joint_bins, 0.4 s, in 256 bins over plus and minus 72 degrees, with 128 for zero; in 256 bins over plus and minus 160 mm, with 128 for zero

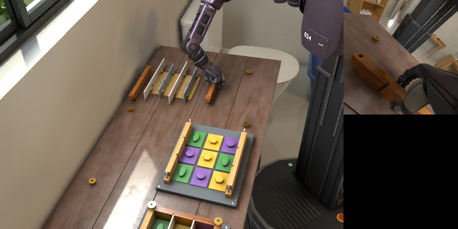R joints 67 67 -111 86 119 -68 -132, 307 -327 35, 0 0 -100, -71 71 0, 31, tips 13 17 104, 20 61 105, 6 61 105, -9 34 55, -18 33 50. Torso joints 767. Base. Camera 994 820 1076, -29 -69 -67, -89 44 -7

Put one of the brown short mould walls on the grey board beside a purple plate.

127 128 128 127 128 128 127 52 128 138 128 128 119 128 127 119 128 128 128 128 128 128 128 128 128 128 128
